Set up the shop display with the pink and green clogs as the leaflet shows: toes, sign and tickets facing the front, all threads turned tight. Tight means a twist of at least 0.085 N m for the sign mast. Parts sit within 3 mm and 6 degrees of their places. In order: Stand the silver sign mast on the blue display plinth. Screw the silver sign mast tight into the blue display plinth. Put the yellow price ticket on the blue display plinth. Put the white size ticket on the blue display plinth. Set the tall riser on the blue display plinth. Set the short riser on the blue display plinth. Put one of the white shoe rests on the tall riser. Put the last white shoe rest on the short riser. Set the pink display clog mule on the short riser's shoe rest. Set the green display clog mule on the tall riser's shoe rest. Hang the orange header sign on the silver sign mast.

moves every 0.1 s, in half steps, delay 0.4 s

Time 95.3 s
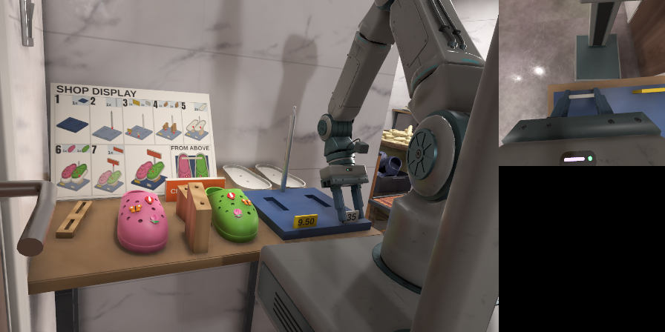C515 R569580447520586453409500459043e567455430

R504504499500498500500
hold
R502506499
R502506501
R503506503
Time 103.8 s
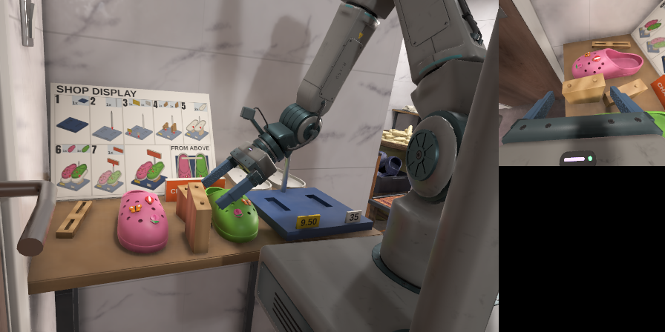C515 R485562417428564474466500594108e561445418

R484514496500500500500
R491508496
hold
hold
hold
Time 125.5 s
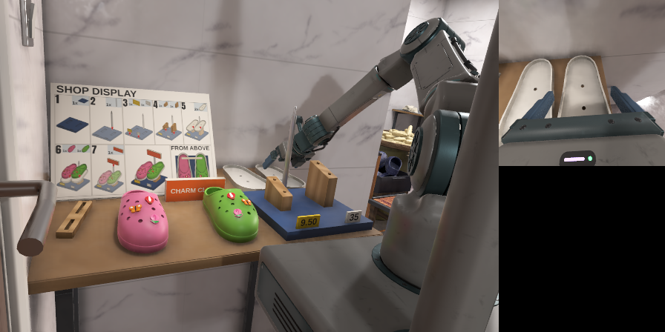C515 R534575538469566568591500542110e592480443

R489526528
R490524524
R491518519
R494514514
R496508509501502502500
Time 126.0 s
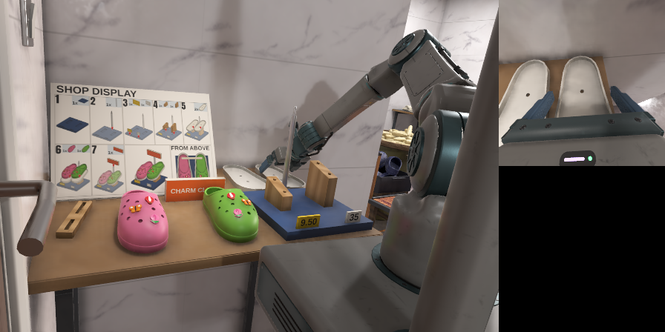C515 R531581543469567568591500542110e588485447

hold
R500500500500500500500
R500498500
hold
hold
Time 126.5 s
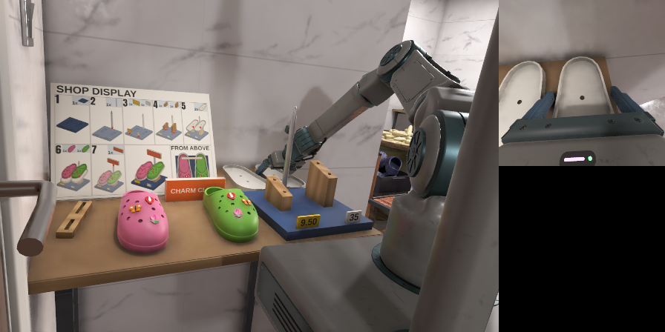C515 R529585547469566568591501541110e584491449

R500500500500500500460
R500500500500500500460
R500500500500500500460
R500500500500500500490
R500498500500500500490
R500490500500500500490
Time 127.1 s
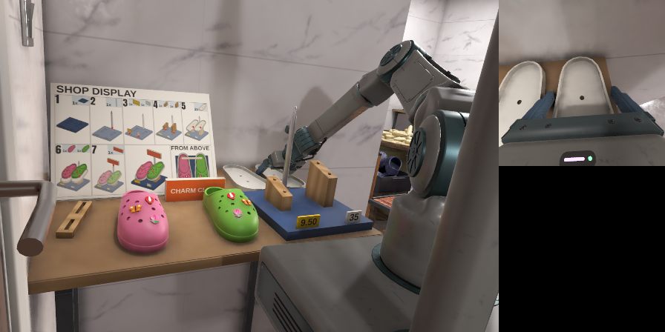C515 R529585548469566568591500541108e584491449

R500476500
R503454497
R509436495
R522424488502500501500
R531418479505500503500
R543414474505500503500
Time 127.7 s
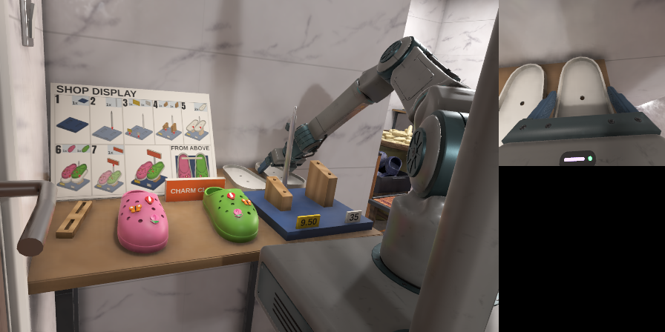C515 R529582548469566568591500542097e583489449

R544412471505500503500
R544418465507500502500
R544426457507498502500
R543438447507498504500
R541448437507500504500e575470440
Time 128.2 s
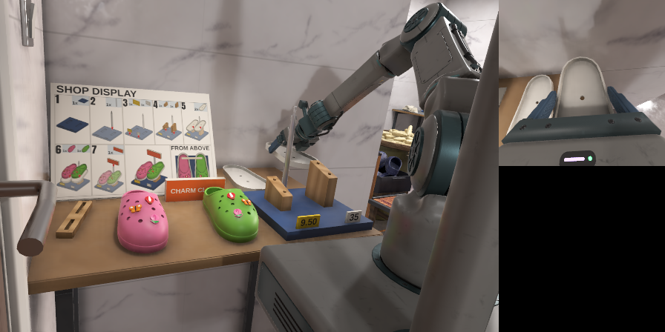C515 R537560543468563570591501541097e589473441

R540458427507500504500e579480434
R537470417507498504500e585490433
R531482410507498504500e585502433
R522490409507498504500e578510437
R512500408507498504500e570518445
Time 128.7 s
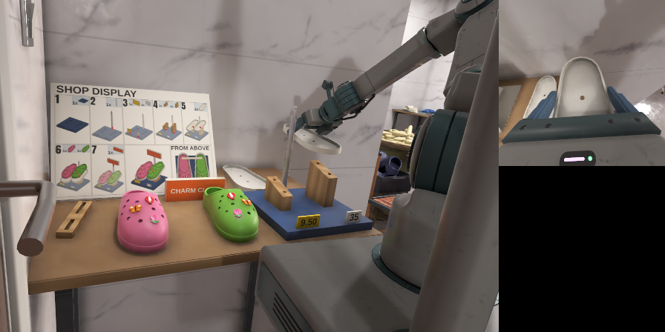C515 R549543529466558574591500541097e607462426

R503510406507500504500e562522454
R494518404507500504500e554530464
R489524408505498505500e546534473
R489530430505498503500e535538490
R490534457e524538506
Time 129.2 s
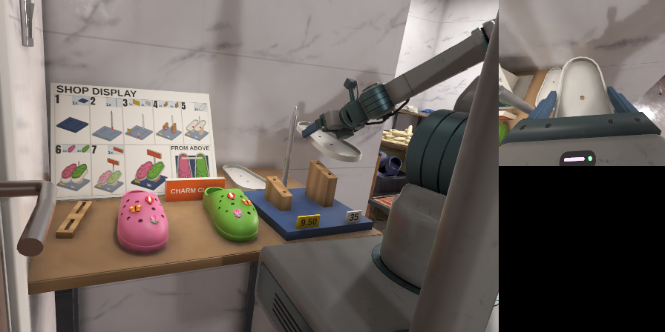C515 R555540505464551578591500542097e628462409

R493532483
R495524497
R499514502
hold
hold
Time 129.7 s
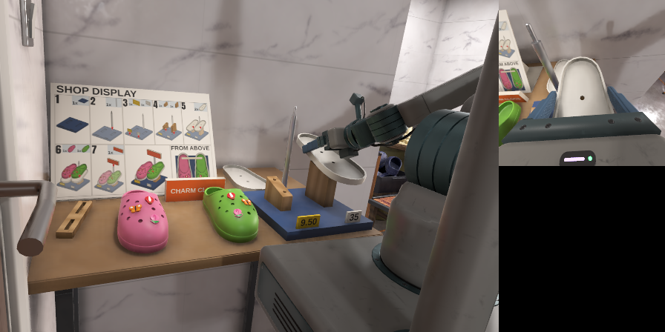C515 R553548486462547580590500543097e639471404

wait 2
R500502500
R498506501
R499508502
R499510502
R501510502
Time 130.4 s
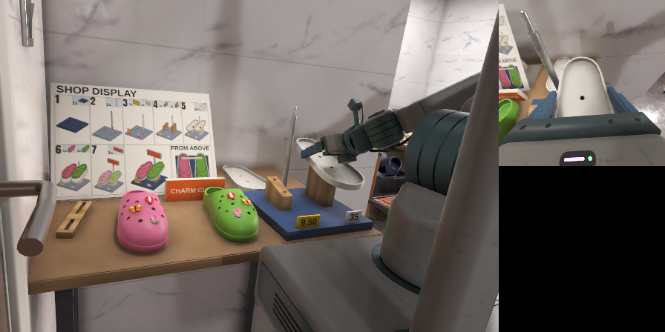C515 R553551487462547580590500543097e640474406

R501510502
R501508502
R499508502
R499508502
R500500500
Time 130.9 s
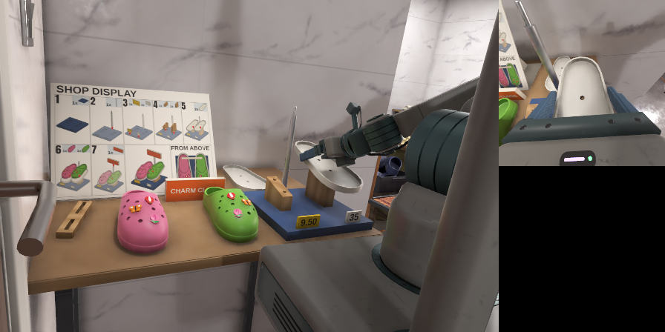C515 R553553487462547580590500543097e640477407

R500500500500500500500
hold
hold
hold
hold
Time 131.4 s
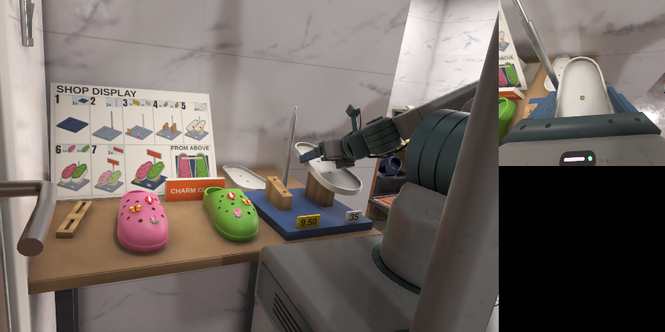C515 R553554488462547580590500543097e641478408

R500500500500500500510
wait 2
R501494496
R502486491
R506472486
R511456480
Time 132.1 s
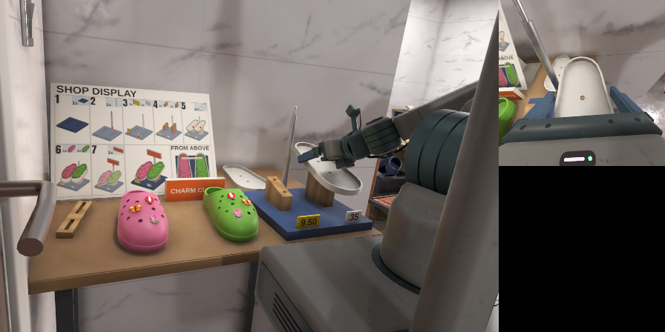C515 R553554488462547580590500543107e641478408

R511450489498500501500
R510450512495500497503
R506458544491500496500
R501464572488500495500
R500470589486500494500
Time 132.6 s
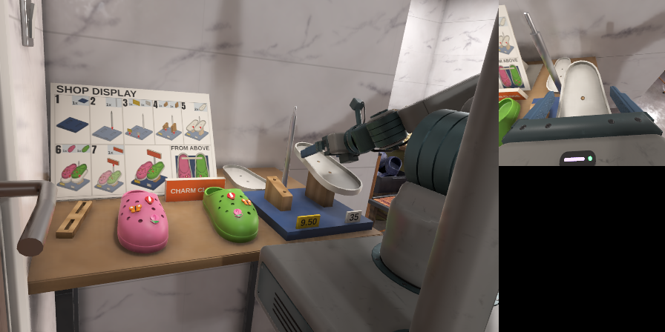C515 R554548485462547580590500543107e641472403

R497472594485500492500
R490474590485502492500
R482480586486502494500
R470490579488502495500
R461498571490502494500
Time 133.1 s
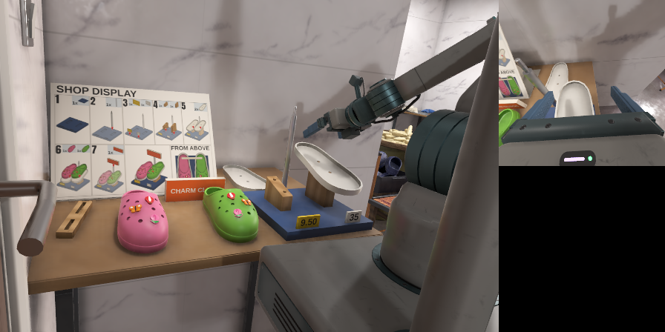C515 R555538498464555575590500543110e626455401

R451506563490502494500
R439514558492502494500
R428526553492500494500e386522546
R420534549492500494500e392532546
R419540543492502494500
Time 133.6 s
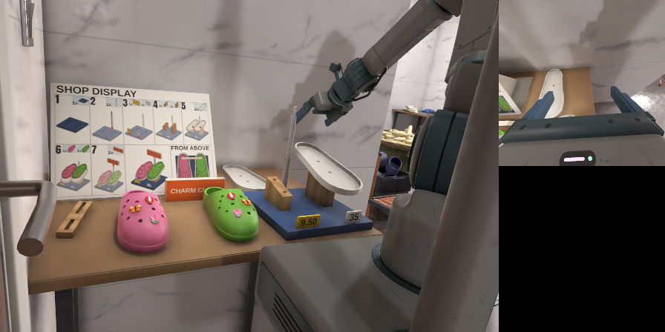C515 R548534520467565568591501542110e594445413

R420544534490502494500
R425552521488502495500
R432562510486502494500
R441572496483502490500
R445580482480502489500
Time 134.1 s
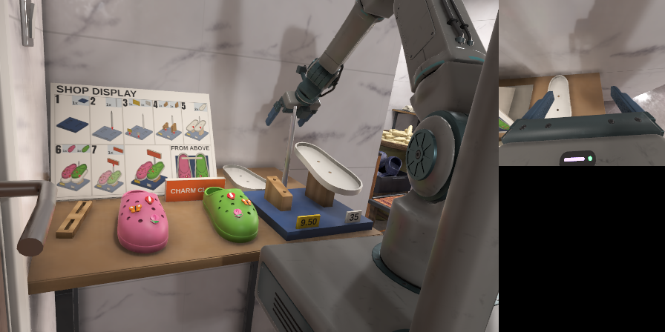C515 R529540534470572563591500542110e563450425

R451582472478502489500
R458582468478500489500
R467568472481500491500
R478548481486500495500
R489526489493500498500
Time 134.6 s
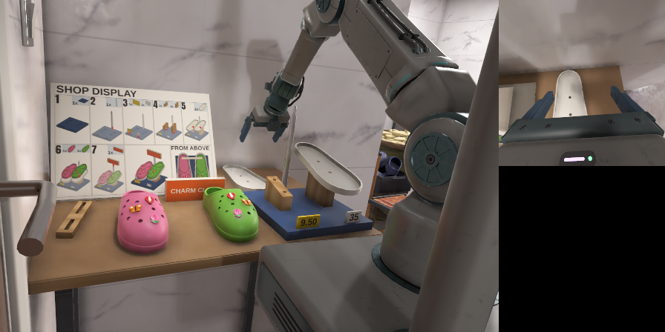C515 R510557535476582552591500541110e539464430

R496510495
hold
hold
hold
hold
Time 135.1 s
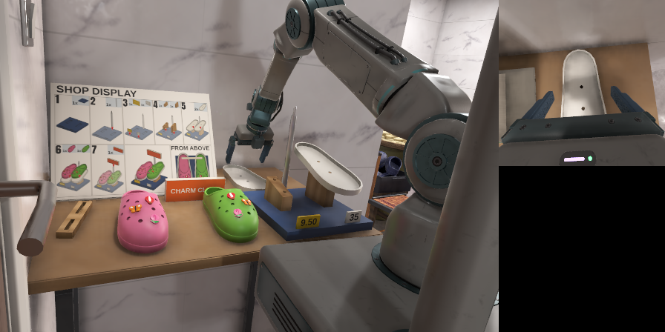C515 R502573529482590539591501541110e528474432

R499506502
R496514507
R495526512
R492532515
R492536517
R492536517
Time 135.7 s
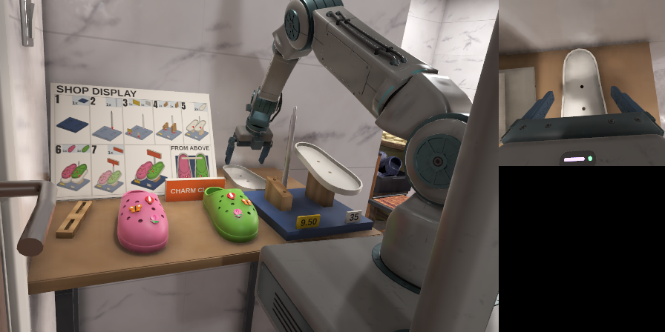C515 R502574529482590539591500541110e528475432

R494532514
R494526510
R496518507
R497512505
R499504502
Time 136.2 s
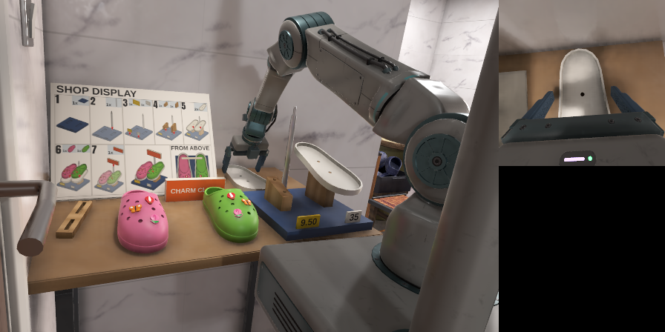C515 R500583533482590539591501541110e526483436

R500502500
R500500500498500501460
R500500500498500501460
R502500499500500500460
hold
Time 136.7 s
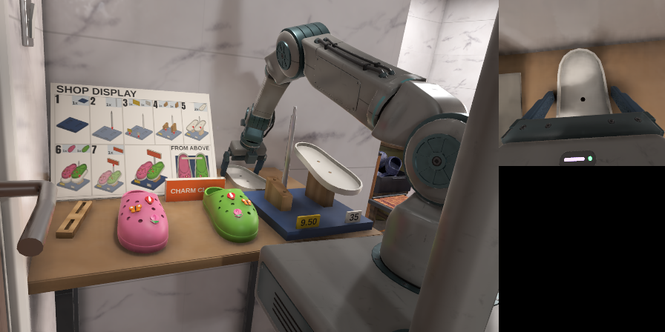C515 R499586535482590539591501541110e526488438

hold
hold
R498500501500500500490
R500500500500500500490
R500498500500500500490
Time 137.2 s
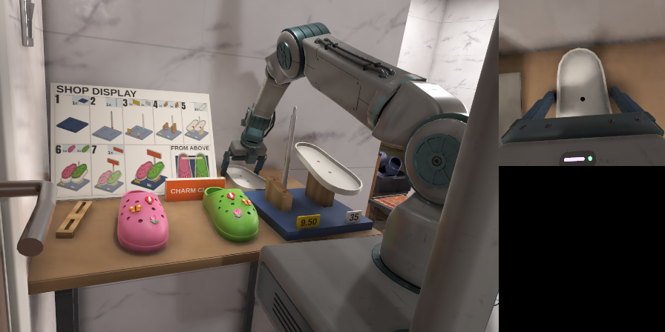C515 R499586535482590538591501541099e526488438

R500488500
R500474500
R500452494
R500434484502500501500
R498424463504500501500
R499424442505500503500e511408449
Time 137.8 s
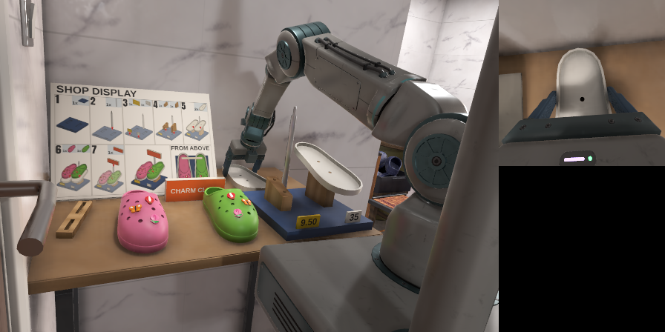C515 R499585535482590538591501541095e526488438

R495424429507498502500e515402440
R498424424507498502500
R497426422507500504500
R498430419507500504500
R506442415507500502500
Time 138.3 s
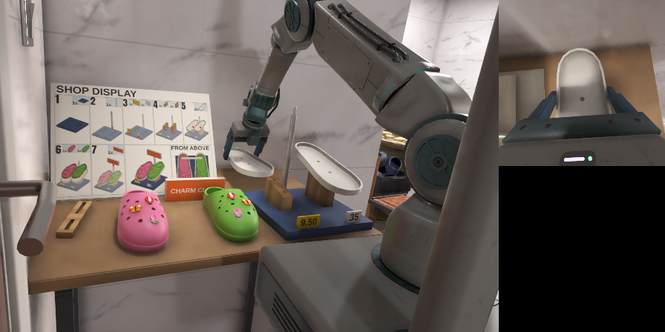C515 R499567525480589542591501541095e527471430

R513458411507500502500
R522478409507500504500
R535494407507498504500
R548510412507498502500
R557520420505500503500
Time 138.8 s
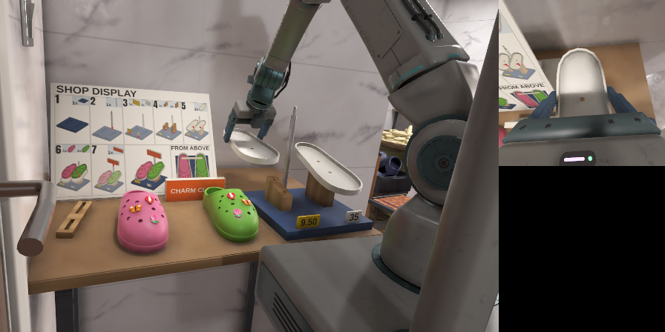C515 R499550504477584549591500542095e532448411

R564530430505500503500e593484507
R569534442505498503500e585494514
R556538455503498503500e567506525
R540540470e549514534
R520538488501500502500e524518535
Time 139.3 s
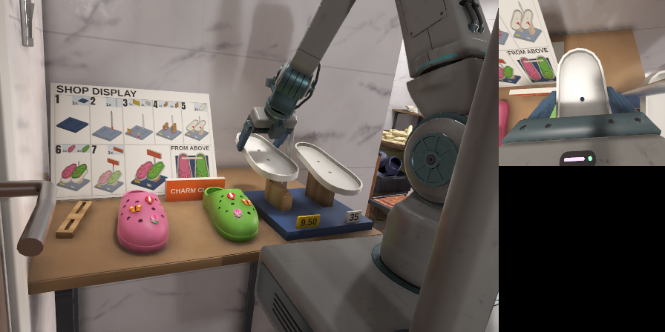C515 R511551481475580555591500542095e551436401

R506528500e506518529
R501516502e500510516
Re499504504
hold
hold
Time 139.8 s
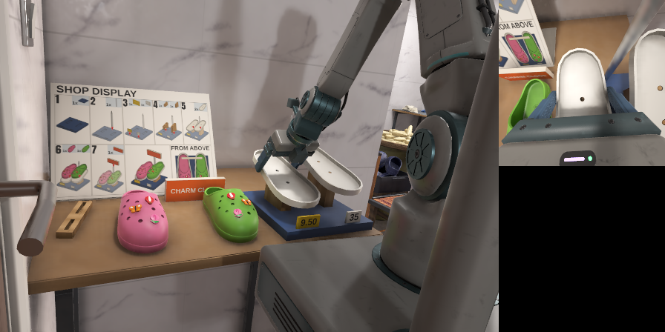C515 R522561473473578557590501543095e567437408

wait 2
R501502502
R499506504
R499508504499502498500
R499508502
R498510501500500500500
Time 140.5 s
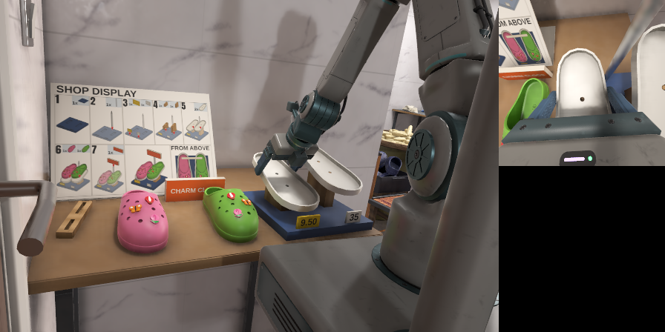C515 R522562473473578557590501543095e567439410

R501510502
R501510502
R498508501
hold
R500500500
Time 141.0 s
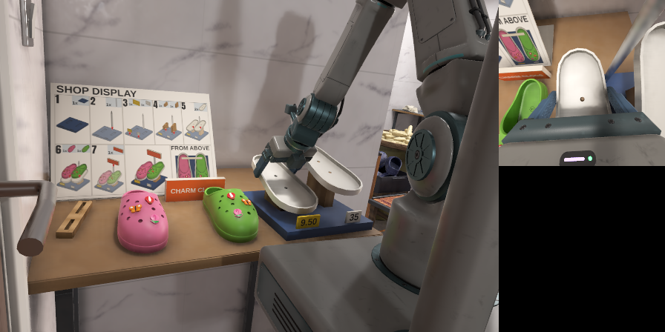C515 R522564474474578557591500542095e566440412

hold
hold
hold
hold
hold
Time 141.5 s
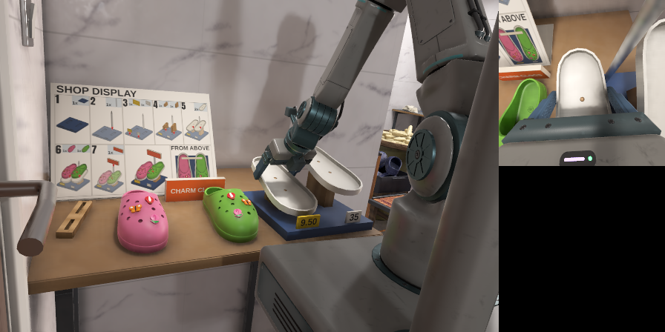C515 R522566474473578557591500542095e566441414

R500500500500500500510
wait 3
R501496498
R504490493
R508480483
R509464473
R504456463
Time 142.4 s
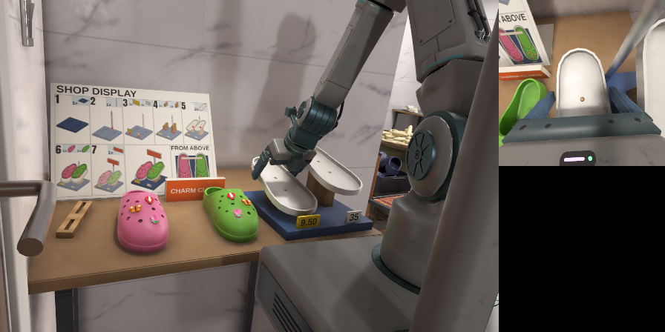C515 R522566474473578557591500542105e566441414

R488458458
R462468454500500500494
R436478455
R419484454
R411488454
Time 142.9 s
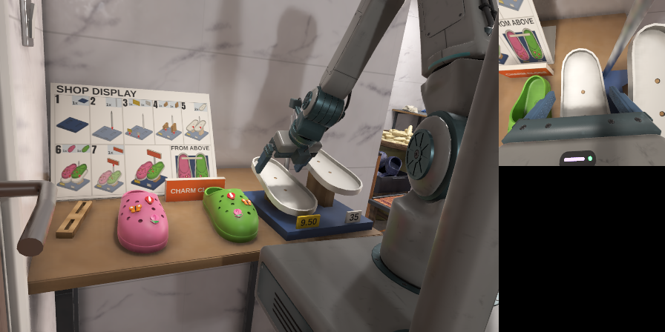C515 R523559469473578557591500542105e567436404

R408492451
R409496450499500498500
R410502452499502498500
R411508450498502499500
R411514450
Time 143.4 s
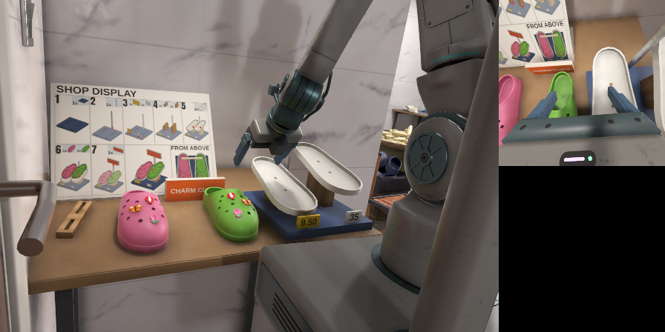C515 R506553456473577557591500542099e556431393

R413520449498502499500
R413524449498502499500
R413528447498502499500
R416532451496504499500
R415536455493504498500
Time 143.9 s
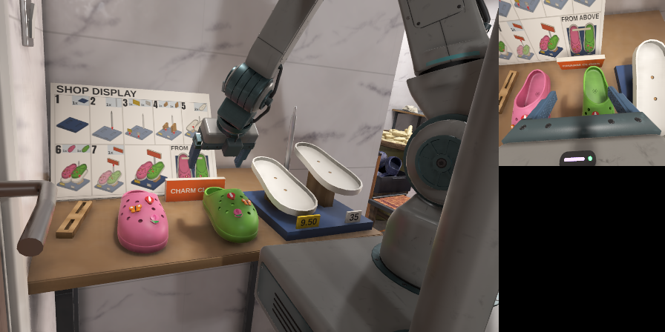C515 R482554442474579556591500541099e541434391

R421538462493504498500
R439538473493504498500
R459530486493504498500
R482514495
R496502499
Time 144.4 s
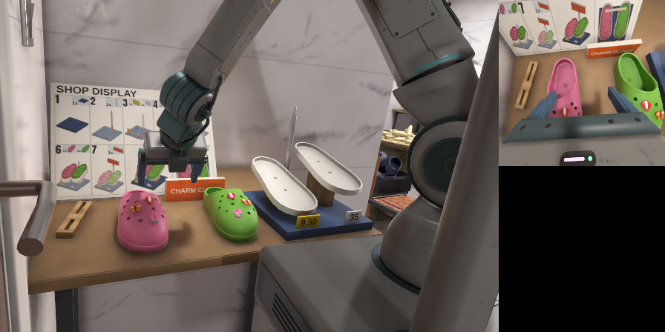C515 R459562429478581554592500538099e524443394

hold
hold
hold
hold
R499506504
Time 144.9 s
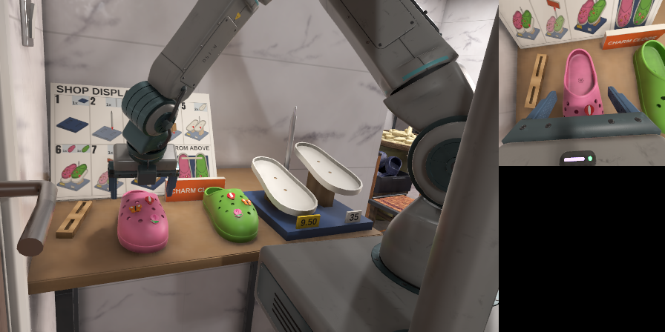C515 R449568424481584551593500536099e516450396

R496512509
R494522514
R493530519
R493534521501500502500
R493534521
R493530519
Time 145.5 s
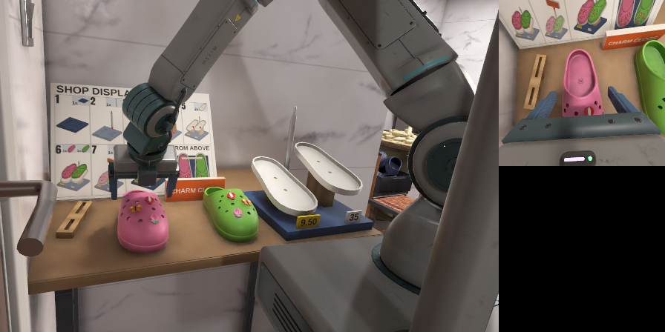C515 R449569426481584551593500536099e515451397

R494526514
R497518511
R498510507
hold
hold
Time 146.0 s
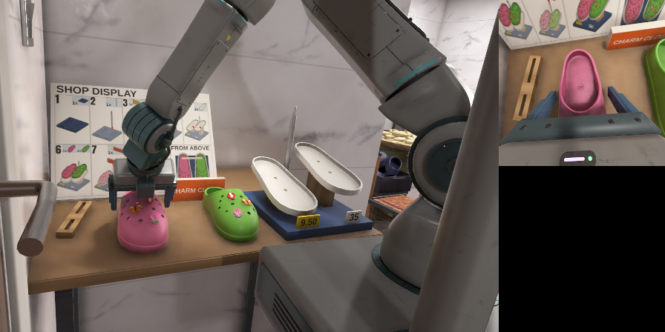C515 R447578431480584551593500536099e510458401

R500500500498500501460
R500500500498500501460
R500500500500500500460
R502500499500500500490
R502498499500500500490
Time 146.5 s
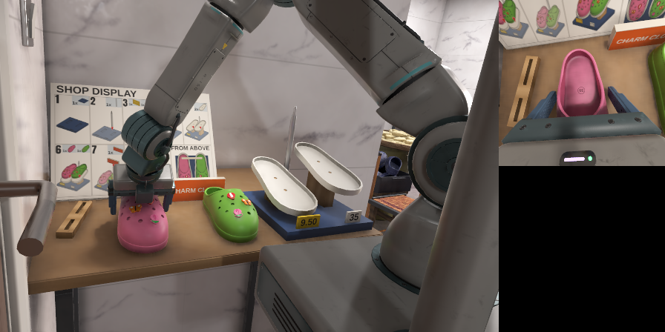C515 R446580432480584551593500536099e509460402

R500490500500500500490
R501476502
R505458503
R514444506
R535440515
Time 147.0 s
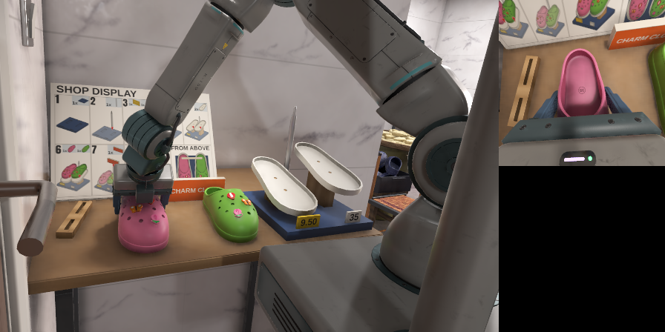C515 R446580432480584551593501536083e509460402

R557442526
R572446534502500499500
R579450536502500501500
R583456537504500501500
R587460538507498502500
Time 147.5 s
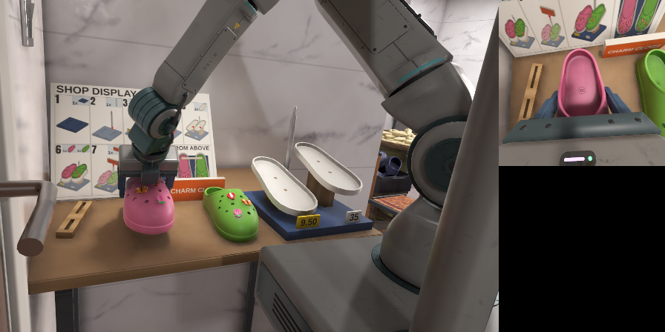C515 R450569434480584551593501536083e517452400

R587464538509498504500
R589468538509498504500
R589472538511496503500
R591476537512496505500
R592478539512496505500
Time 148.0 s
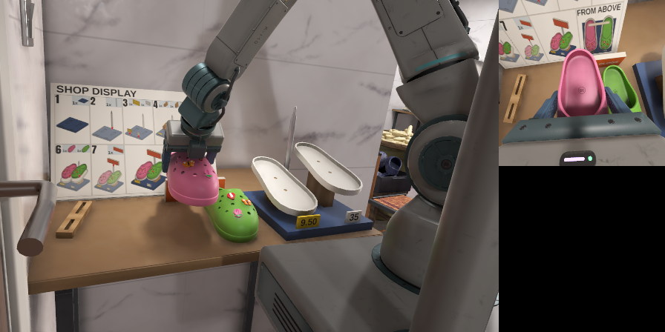C515 R471556444478582554593501537083e534439396

R592482539512496505500
R589488538511496503500
R589496538509498502500
R590502540507498502500
R587510538
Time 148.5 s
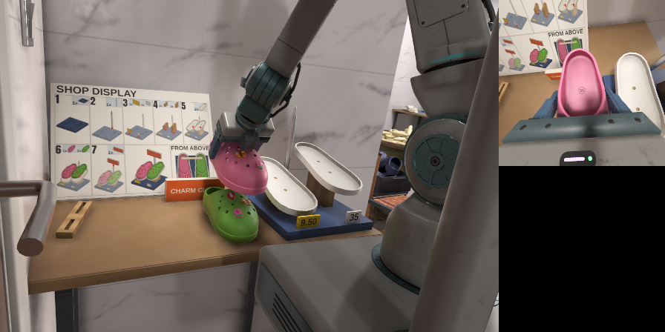C515 R495549455473574561592501540083e550432391

R567520531502498501500
R542526524e540520547
R517528516
R505522509
R498512501
